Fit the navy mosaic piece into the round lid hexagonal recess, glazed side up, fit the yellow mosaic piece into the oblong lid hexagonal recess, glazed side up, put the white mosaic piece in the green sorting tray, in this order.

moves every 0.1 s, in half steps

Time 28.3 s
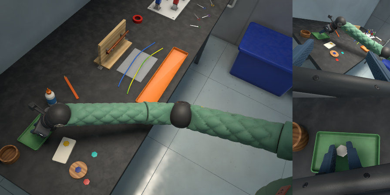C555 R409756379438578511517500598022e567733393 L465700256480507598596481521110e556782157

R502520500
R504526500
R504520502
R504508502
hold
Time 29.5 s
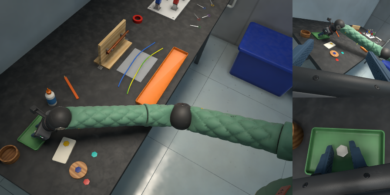C555 R409762379438578511517500598033e567735392 L465700256481507598596481520110e556782157

R504474502500500500505
R506450499500500500518
R520428498
R536422494500500500513
R547426492
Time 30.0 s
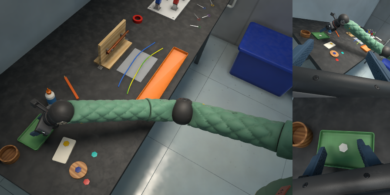C555 R413747378438578511517500598064e569732396 L465700256481507598596481520110e556782157

R549434492500500500506
R541448493
R530464496
R516480498
R506490499
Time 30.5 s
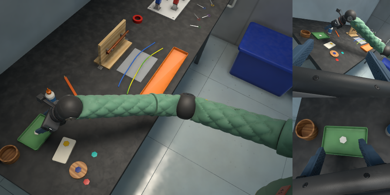C555 R421738377438578511518500598070e572731403 L465700256481507598596481520110e556782157

hold
hold
hold
hold
hold
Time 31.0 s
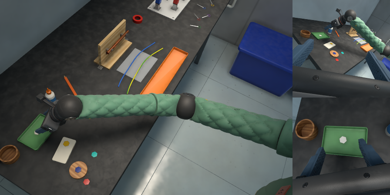C555 R421738377438578511518500598070e572731403 L465700256481507598596481520110e556782157

hold
hold
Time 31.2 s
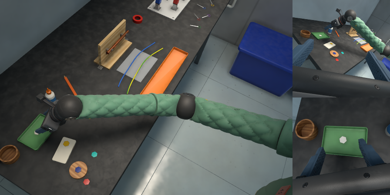C555 R421738377438578511518500598070e572731403 L465700256481507598596481520110e556782157

hold
hold
hold
hold
hold
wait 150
done
